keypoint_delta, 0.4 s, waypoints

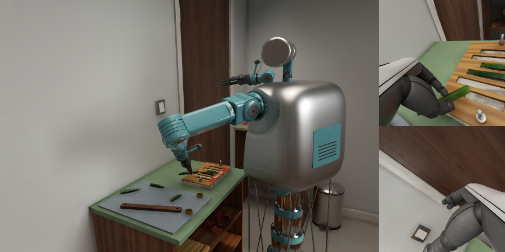R 208 108 1525, -98 3 -17, -16 23 96, 96, tips 15 -12 123, 21 106 124, 4 106 125. L -21 534 1265, 31 94 13, 35 1 -94, 5, tips 15 -32 125, 16 -59 126, 7 -44 68. Base. Camera 615, -1 23 97, 100 4 0

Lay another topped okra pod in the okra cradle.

R500500500 L529500538496499466517499459t500495499i501505499m500500500 B500500500
